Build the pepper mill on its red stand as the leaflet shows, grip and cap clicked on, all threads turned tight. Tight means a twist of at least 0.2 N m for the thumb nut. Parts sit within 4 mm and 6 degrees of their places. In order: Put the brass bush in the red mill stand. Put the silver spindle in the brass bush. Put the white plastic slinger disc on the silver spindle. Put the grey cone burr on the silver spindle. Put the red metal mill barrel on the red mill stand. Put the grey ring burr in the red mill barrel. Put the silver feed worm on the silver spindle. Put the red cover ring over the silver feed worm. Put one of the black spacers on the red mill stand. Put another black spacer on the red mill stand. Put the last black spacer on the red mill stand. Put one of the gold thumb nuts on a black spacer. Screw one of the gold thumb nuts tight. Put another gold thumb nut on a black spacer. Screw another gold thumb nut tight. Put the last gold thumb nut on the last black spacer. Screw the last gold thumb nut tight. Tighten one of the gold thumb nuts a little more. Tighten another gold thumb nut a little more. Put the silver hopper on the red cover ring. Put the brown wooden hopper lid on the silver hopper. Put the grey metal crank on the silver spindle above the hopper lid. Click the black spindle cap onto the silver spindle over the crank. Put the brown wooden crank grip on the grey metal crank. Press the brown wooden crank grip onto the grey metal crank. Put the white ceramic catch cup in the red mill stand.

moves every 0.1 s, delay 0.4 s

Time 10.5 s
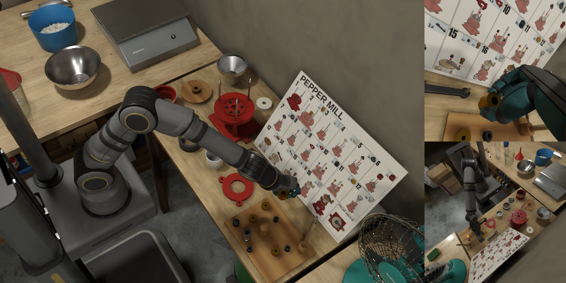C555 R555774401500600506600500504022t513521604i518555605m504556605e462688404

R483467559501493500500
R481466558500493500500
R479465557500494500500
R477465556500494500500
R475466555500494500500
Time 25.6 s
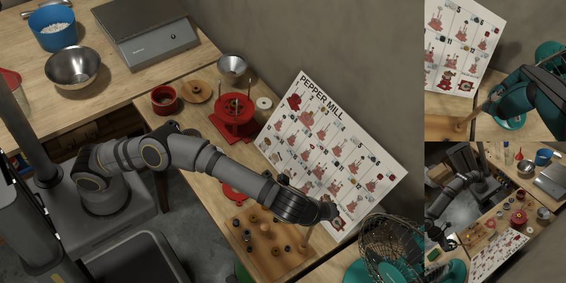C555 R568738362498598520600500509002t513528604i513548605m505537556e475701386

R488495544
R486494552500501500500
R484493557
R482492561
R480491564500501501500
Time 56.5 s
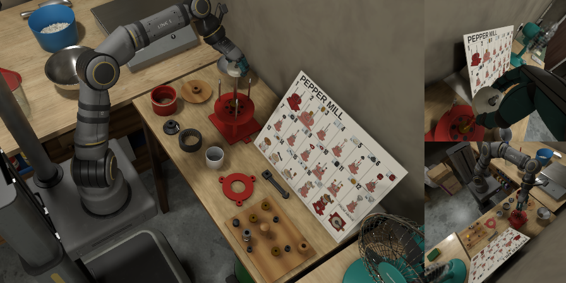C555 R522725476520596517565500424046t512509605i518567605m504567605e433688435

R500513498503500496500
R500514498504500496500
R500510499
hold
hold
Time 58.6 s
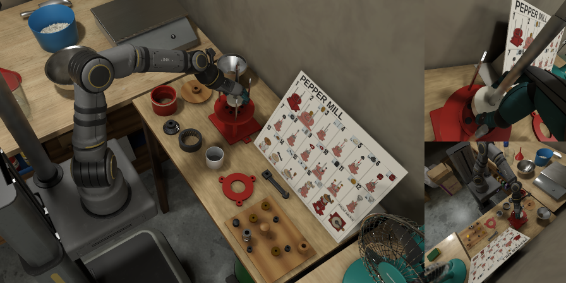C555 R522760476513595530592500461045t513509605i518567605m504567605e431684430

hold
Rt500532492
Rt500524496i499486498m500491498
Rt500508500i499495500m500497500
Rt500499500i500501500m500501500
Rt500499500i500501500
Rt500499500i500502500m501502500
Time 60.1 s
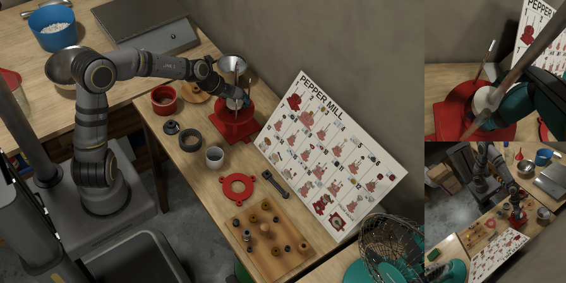C555 R522764476510595531595499469056t514504605i518573605m504572605e433684430

R501491499
R501482499
R501471500
R500461500
R500450500
R499445498
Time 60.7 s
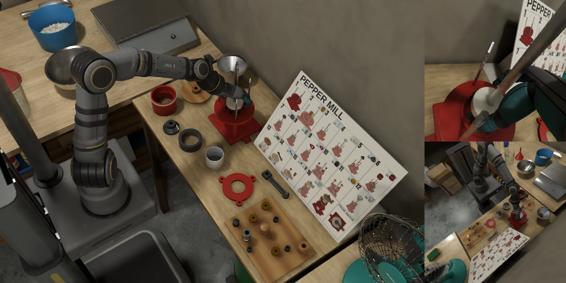C555 R522762476510595531595499469066t513500605i518578605m503578605e433684429

R489452492498506501500
R477466485497512501500
R461488481497518501500
R451506479497520501500
R444520481497521501500
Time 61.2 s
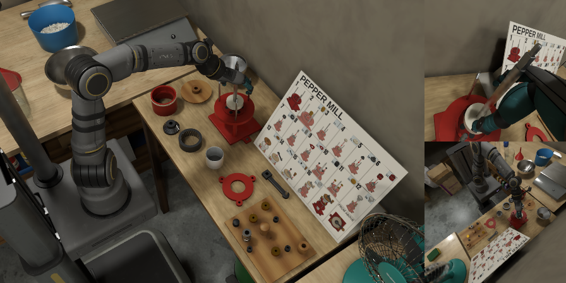C555 R522747476511594531595499469066t513500605i518578605m503578605e432680421

R442527485498520501500
R441531489499520500500
R441533493499519500500
R442536496499519500500
R443538499499518501500
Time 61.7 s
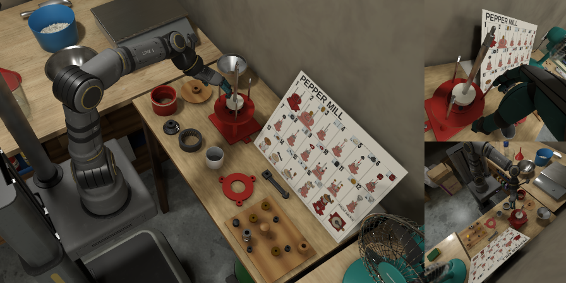C555 R505743469516596524585500447066t513500605i518578605m503578605e429677409

R444541502500518501500
R447544504501518500500
R454546505501517500500
R462546505501516500500e473515540
R473544504501513500500
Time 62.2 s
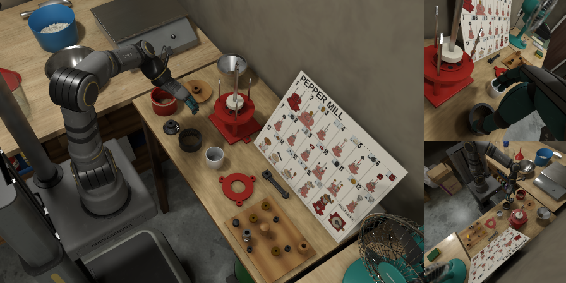C555 R481757466522596519568499427066t513500605i518578605m503578605e427677409

R483538503501511500500
R491526501501507500500
hold
hold
R501501499
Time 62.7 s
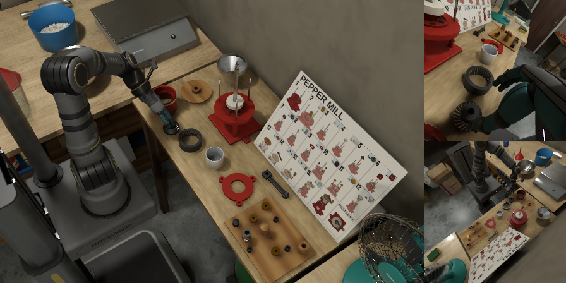C555 R464775468527595515550500413066t513500605i518578605m503578605e417681424

hold
hold
R507508503t500505500i500496500m500495500
R513517507
R516521509i500496500m500495500
R515520508t499504500i500496500m500495500
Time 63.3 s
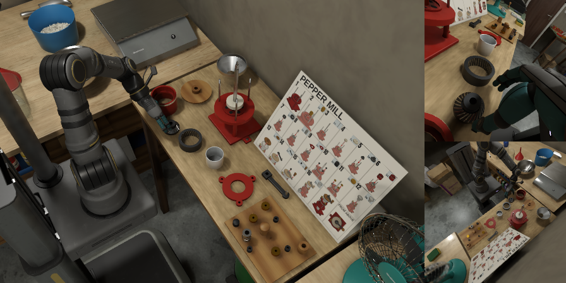C555 R463780468527595514546500411066t513500605i518578605m503578605e414684429

R511513504t499505500i500495500
R506507502
Rt500503500
Rt501512499i500492499m500495499
Rt500502500i500498500m500499500
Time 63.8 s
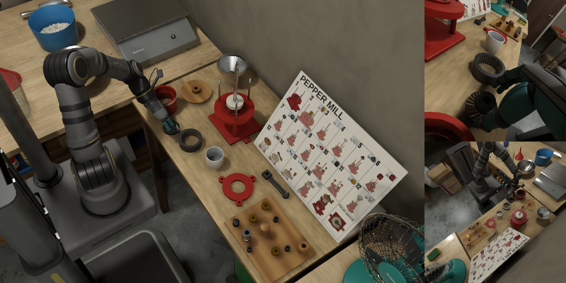C555 R467786471527595514546500411054t513505605i518573605m503571605e414689435

Rt500499500i500501500
Rt500502500i500496500m500496500
Ri500495500m500495500
hold
Rt500504500i500495500m500496500
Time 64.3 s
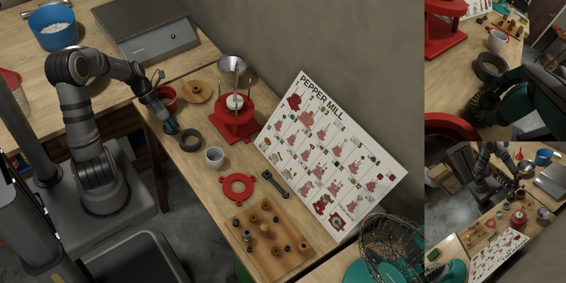C555 R468788472527595514546500411041t513513604i518566605m503567605e414690437

Rt500504500i500495500m500496500
Rt500504500i500495500m500501500
Rt500504500i500495500m500501500
Rt500504500i499500500
Rt499500500i500499500
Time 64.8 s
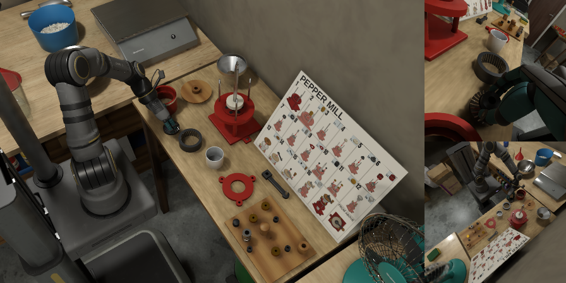C555 R468788472527595514546500411032t513517604i518561605m503563605e414690437

Rt500510498i500492498m500496500
Rt502520493i500484495m500492498
Rt503528489i499480493m500489497
Rt502520494i499486496m500492498
hold
R501495499500500500500t502522492i499485495m501491497
R501486500t503525490i499483494m501490497
R503474503499500499500t503523491i499484494m500492498
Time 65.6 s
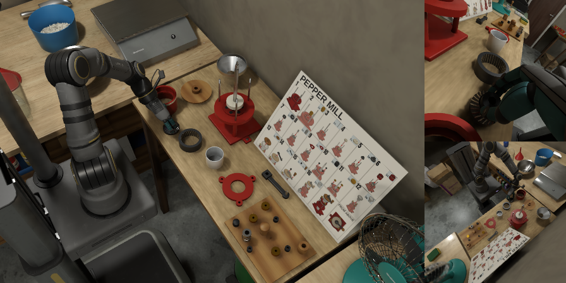C555 R468788472527595514546500411025t513522604i518556605m503563605e414690437

R507463507497501499500t503518494i498486495m500496499
R512452511t503520493i498484494m500495499
R517444513497501500500t504523491i498482493m500494498
R522439515497501500500t504525490
R525436515
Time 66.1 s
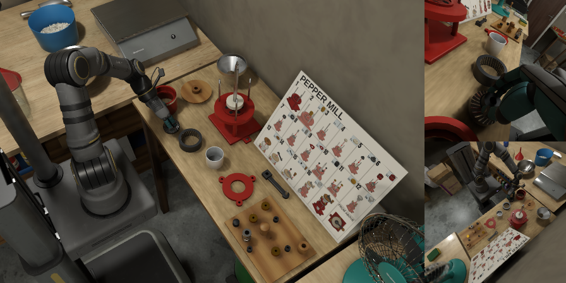C555 R468784472527595514546499411022t512523604i519556605m504559604e414688435

R528436514498501499500
R530436512i499481493
R533437510498501499500
R536438508
R538440506
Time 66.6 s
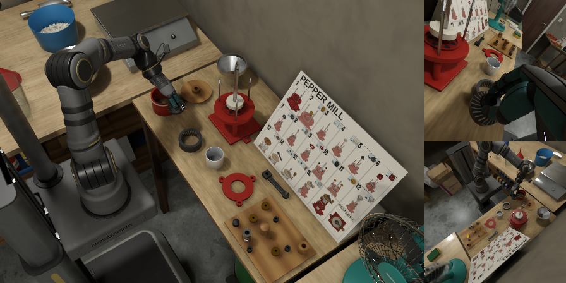C555 R473765477528596509545496411022t512523604i518556605m503559604e418685431

R540441503
R542443500
R545444497501500500500
R548447494502500500500
R550451490
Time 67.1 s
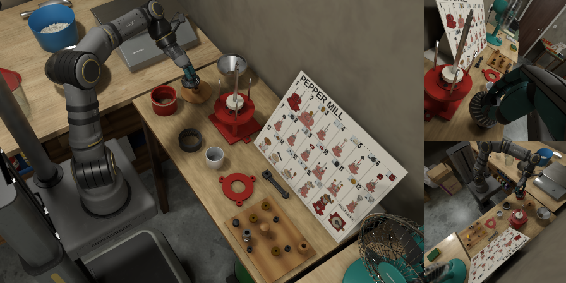C555 R488737482529596507544493410022t512523604i517556605m503559604e423686433

R551459486503501500500
R549468483504500500500
R541483483505500500500
R528499487505500500500
R516508492
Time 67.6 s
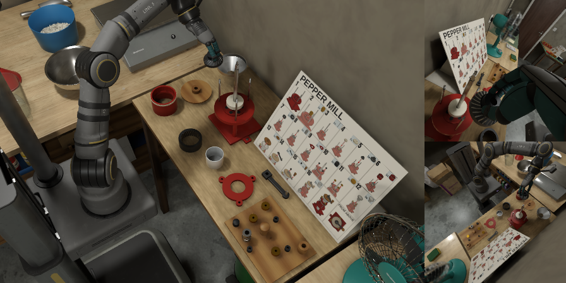C555 R506715482528596507543494410022t512523604i517556605m503559604e434691439

R507508496
hold
hold
hold
hold
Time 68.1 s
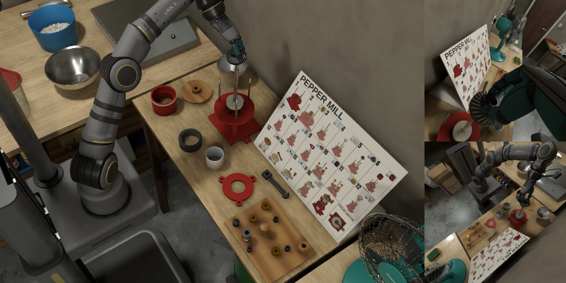C555 R521709477527595512543499410022t512523604i517556605m503559604e445695440

R501498499497500503500
R503496500494501506500t505524491
R504498500491500508500
R502501500493499507500
R500503498
R499501498e511511501
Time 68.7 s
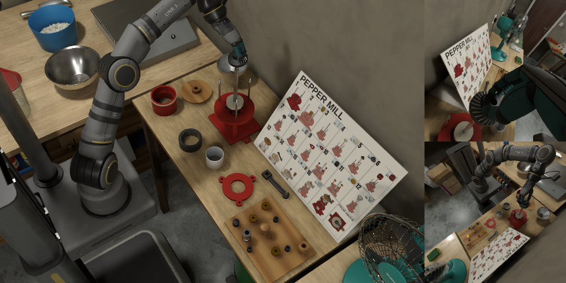C555 R522711476527595512543500410022t512523604i517556605m503559604e445695440

hold
hold
hold
hold
R499500501496501497500e486494504
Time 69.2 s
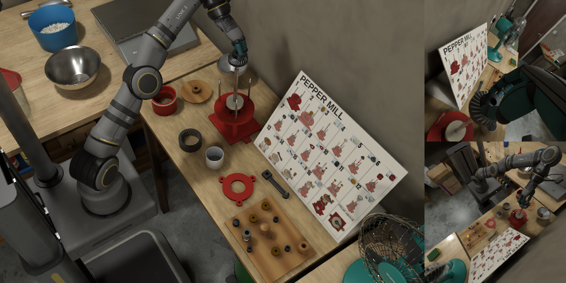C555 R522711476520598505543495410022t513523604i517556605m503559604e458706443

R497502503493501493500e471486508
R494505504492501489500
R493507503493500486500
R492508501494500485500
R492508501495499485500
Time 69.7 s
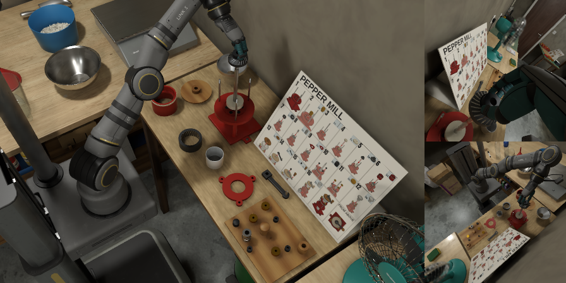C555 R522711476520598503543494410022t513523604i517556605m503559604e458707443

R493507500496499488500t502525491
R495506500
R498505499
R501504499500500501500
R505502497502500507500
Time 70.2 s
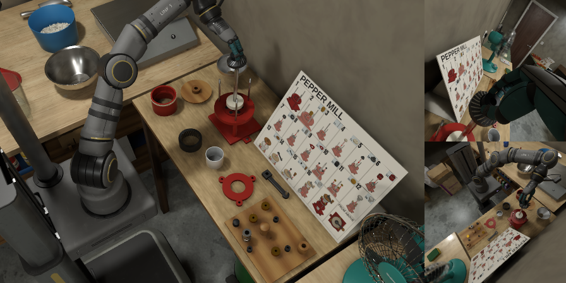C555 R520714478538593494540478411022t514523604i517556605m503559604e440699446

R508501496505500514500
R510500496507500518500
R510500496507500520500
R507500496505500515500
R504499497
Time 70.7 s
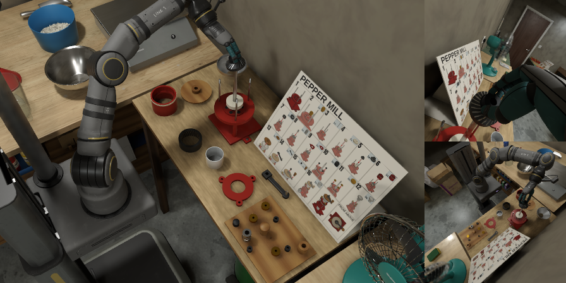C555 R520717478541591493540475412022t512523604i517556605m503559604e436697446

hold
hold
hold
hold
R500503498500493500500
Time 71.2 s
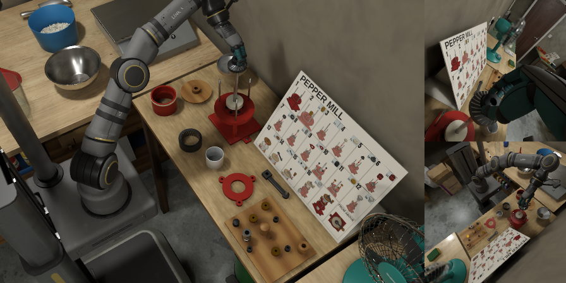C555 R522717477521598500543491410022t512523604i517556605m503559604e450702445

R500507498500485500500
R498508497500478500500
R498506497500476500500
R499504498500475500500
R499503499500475500500t503525490m501496499
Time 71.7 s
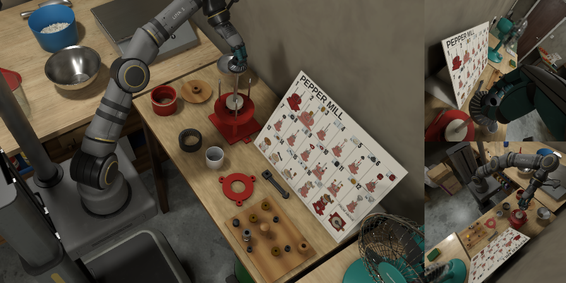C555 R522718477520598501546491412022t512523604i517556605m503559604e449702445

R500503499500475500500
R500503499500477500500
R500503499500483500500
hold
hold
